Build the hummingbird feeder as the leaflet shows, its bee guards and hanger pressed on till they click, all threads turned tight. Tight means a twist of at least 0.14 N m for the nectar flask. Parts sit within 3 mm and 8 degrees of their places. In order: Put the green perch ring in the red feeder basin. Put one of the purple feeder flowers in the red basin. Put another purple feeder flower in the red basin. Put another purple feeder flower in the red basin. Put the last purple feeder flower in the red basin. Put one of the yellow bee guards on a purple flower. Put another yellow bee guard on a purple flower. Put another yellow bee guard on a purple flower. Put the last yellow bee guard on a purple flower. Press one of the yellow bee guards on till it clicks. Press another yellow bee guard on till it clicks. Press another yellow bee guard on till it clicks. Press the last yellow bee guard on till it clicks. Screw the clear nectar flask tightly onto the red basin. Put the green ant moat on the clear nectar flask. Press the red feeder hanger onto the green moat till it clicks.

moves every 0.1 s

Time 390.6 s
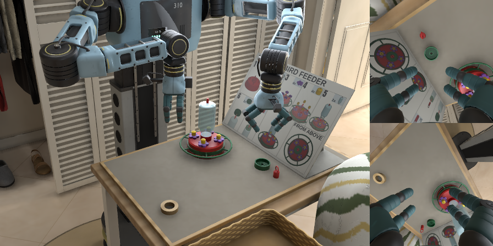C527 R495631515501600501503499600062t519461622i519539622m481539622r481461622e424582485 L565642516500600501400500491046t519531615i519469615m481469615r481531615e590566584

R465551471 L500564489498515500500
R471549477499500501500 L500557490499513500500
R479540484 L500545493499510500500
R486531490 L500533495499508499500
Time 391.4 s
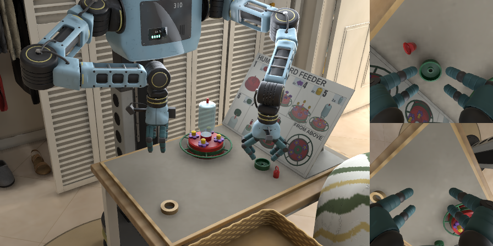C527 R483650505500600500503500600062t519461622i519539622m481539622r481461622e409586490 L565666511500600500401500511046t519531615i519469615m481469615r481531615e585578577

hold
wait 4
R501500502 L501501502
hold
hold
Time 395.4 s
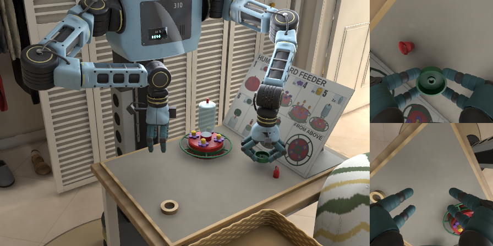C527 R483650505500600500503500600062t519461622i519539622m481539622r481461622e409586490 L564667512500600500401500510032t519524610i519476610m481476610r481524610e585578578

L474442517500497500500
L470440519501497500500
L467439521501496500500
L464441523
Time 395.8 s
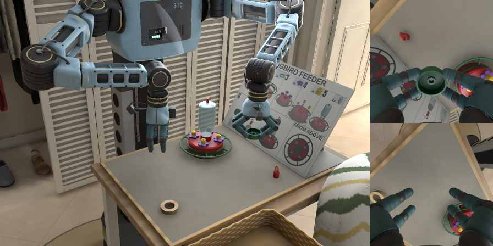C527 R483650505500600500504500600062t519461622i519539622m481539622r481461622e409586490 L557650517500600499400500508032t519524610i519476610m481476610r481524610e589568582

L461443525501497500500
L459446527501497500500
L455450529501496500500
L451456531501496500500e495472499
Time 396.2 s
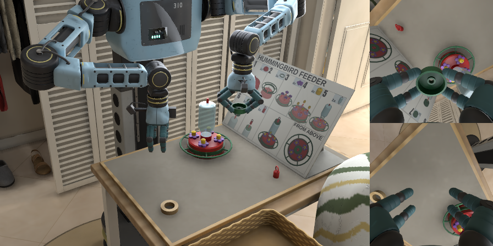C527 R483650505500600500503500600062t519461622i519539622m481539622r481461622e409586490 L544630526501600499400501504032t519524610i519476610m481476610r481524610e590559585

L448464533501496501500
L448476533
L452488531501497501500
L461498525
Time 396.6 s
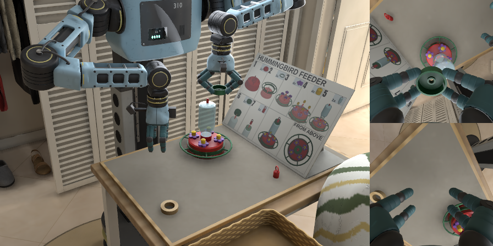C527 R483650505500600500503500600062t519461622i519539622m481539622r481461622e409586490 L530621535501600499400501500032t519524610i519476610m481476610r481524610e587553582

L472503518
L483505511
hold
hold
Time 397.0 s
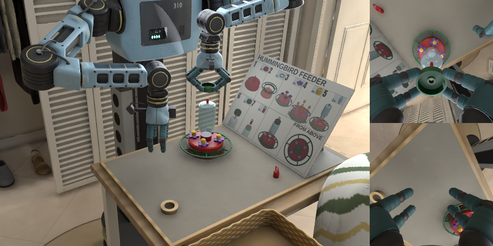C527 R483650505500600500503500600062t519461622i519539622m481539622r481461622e409586490 L521621541500600500400500499032t519524610i519476610m481476610r481524610e585552579

hold
hold
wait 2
L500503499
L501505496
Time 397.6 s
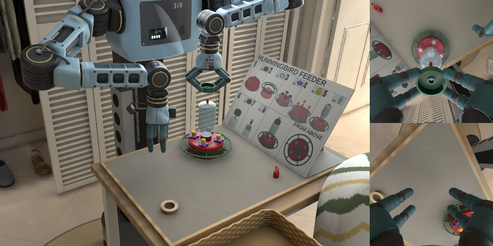C527 R483650505500600500504500600062t519461622i519539622m481539622r481461622e409586490 L521622540500600500400500499032t519524610i519476610m481476610r481524610e585553579

L501507493
L501509492
L501510493
L501511495
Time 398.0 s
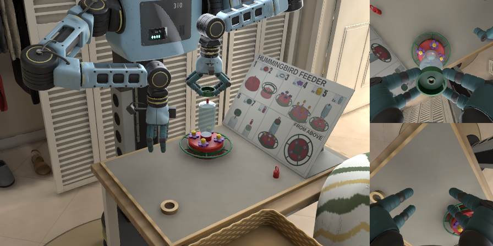C527 R483650505500600500504500600062t519461622i519539622m481539622r481461622e409586490 L521624538500600500400500499032t519524610i519476610m481476610r481524610e585554578

L500510498
L500509500
L500508501
L500507501
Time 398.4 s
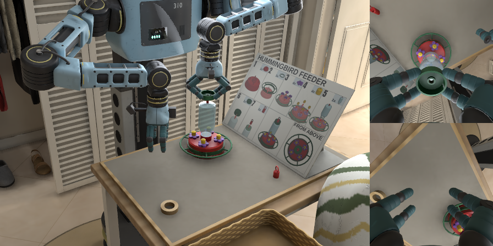C527 R483650505500600500503500600062t519461622i519539622m481539622r481461622e409586490 L521627537500600500400500499032t519524610i519476610m481476610r481524610e584555577

L500508501
L500509501
L500510501
L500510501
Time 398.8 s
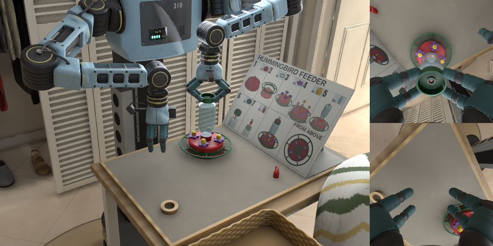C527 R483650505500600500504500600062t519461622i519539622m481539622r481461622e409586490 L521630537500600500400500499032t519524610i519476610m481476610r481524610e584557576

L500509501
L500507501
L500505501
hold
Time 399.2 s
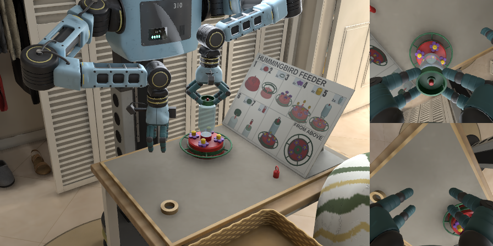C527 R483650505500600500503500600062t519461622i519539622m481539622r481461622e409586490 L521632537500600500400500499032t519524610i519476610m481476610r481524610e584558576

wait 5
L500502501
hold
hold
Lt500498499i500503499m500504499r500496499
Lt500501500i500500501m500500501r500501500
Lt500502500i500498500m500499501r500501501
Lt500503502i500497501m500498503r500502503
Lt500504503i500495502m500494505r500505505
Lm500493505r500507505
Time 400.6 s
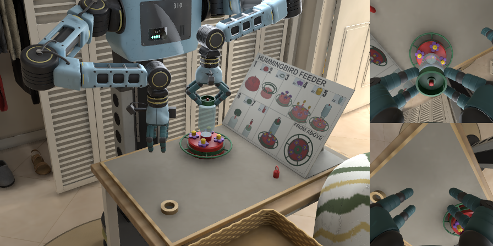C527 R483650505500600500503500600062t519461622i519539622m481539622r481461622e409586490 L521632537500600500400500499040t519528612i519472612m481472614r481528614e584558576

Lt500501501i500498501m500495502r500505503
L500500502m500501497r500499498
hold
Li500501500m500503497r500497497
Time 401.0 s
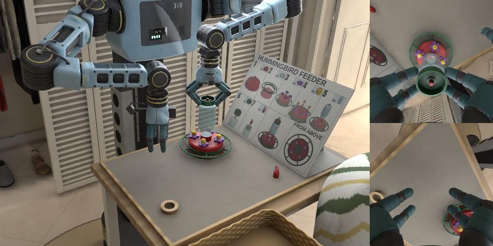C527 R483650505500600500503500600062t519461622i519539622m481539622r481461622e409586490 L521632537500600500400500499041t519529613i519472613m481471613r481529613e584558576

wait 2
L500499501
L500497501
L500491501
L500483501
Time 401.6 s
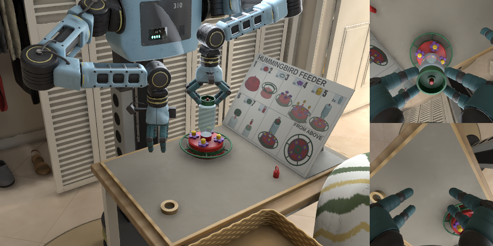C527 R483650505500600500504500600062t519461622i519539622m481539622r481461622e409586490 L521631537500600500400500499040t519529613i519472613m481472612r481528613e584557576

L500481501
L499486502
hold
hold
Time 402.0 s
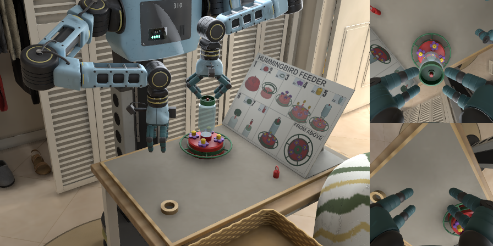C527 R483650505500600500503500600062t519461622i519539622m481539622r481461622e409586490 L521626537500600500400500499040t519529613i519472613m481472612r481528613e584555577

L500500501
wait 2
Lt500497497i500502497m500503497r500498497
hold
Lr500497497
Lt500497498i500503498m500504498r500497498
Lt500499500i500501500m500501500r500499500
Lt500497499i500504499m500504499r500496499
Li500503500m500502500r500498500
Lt500497498i500504498m500504498r500496498
